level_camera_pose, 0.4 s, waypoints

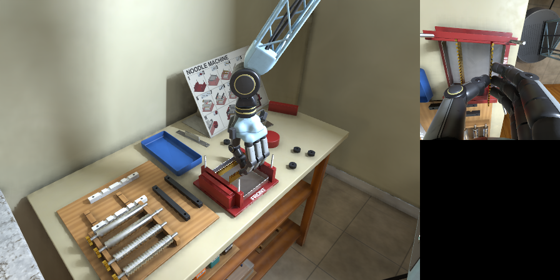R 99 592 682, 4 99 -11, 68 -11 -72, 0, tips 0 -10 176, 30 10 177, 0 10 178, -30 10 178. Base. Camera 697, -2 59 81, 100 3 0
R525648420504599489568489428000t500500500i500500500m500500500r500500500 B500500500

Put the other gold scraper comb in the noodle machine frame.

R525650421507599492568489428000t500520490i500489495m500490496r500490496
